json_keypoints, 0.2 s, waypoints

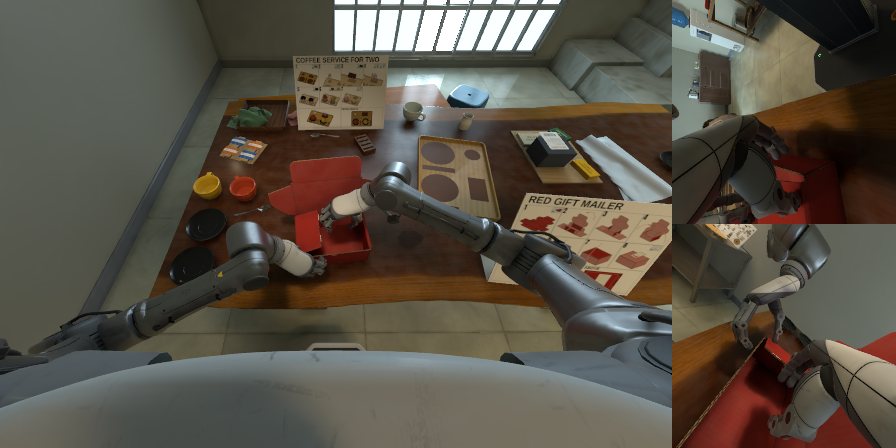R 521 -13 123, 8 11 -99, -11 99 10, 49, tips 13 18 134, 25 83 136, 6 84 135, -11 85 132. L 431 92 94, 62 -14 -77, 55 78 30, 58, tips 13 -17 134, 25 -91 135, 7 -91 135, -11 -92 131. Base. Head 0 57. Camera 124 1 756, 54 0 -84, 0 -100 0
{"right": {"points": [511.3, -26.7, 241.5, 524.4, -47.4, 119.1, 516.8, 20.7, 126.1], "thumb": [13.2, 18.2, 134.2], "index": [24.6, 82.8, 135.8], "middle": [6.3, 83.6, 135.1], "ring": [-11.4, 84.6, 131.6]}, "left": {"points": [356.5, 108.4, 186.4, 452.6, 122.3, 106.0, 410.3, 61.8, 82.4], "thumb": [13.1, -17.3, 134.1], "index": [25.2, -91.2, 135.3], "middle": [6.8, -90.9, 135.5], "ring": [-11.0, -91.5, 131.5]}, "base": [0.0, 0.0, 0.000], "head": [0.000, 0.998]}

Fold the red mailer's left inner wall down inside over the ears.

{"right": {"points": [511.4, -26.9, 241.1, 524.5, -47.7, 118.6, 516.9, 20.6, 125.7], "thumb": [12.7, 17.6, 133.8], "index": [24.6, 83.0, 135.8], "middle": [6.3, 84.0, 135.5], "ring": [-11.5, 84.4, 131.6]}, "left": {"points": [356.5, 108.5, 182.5, 447.5, 115.9, 98.4, 412.8, 66.6, 80.1], "thumb": [15.1, -27.3, 133.1], "index": [25.3, -91.4, 135.3], "middle": [6.8, -91.0, 135.5], "ring": [-10.9, -91.7, 131.5]}, "head": [0.002, 0.997]}
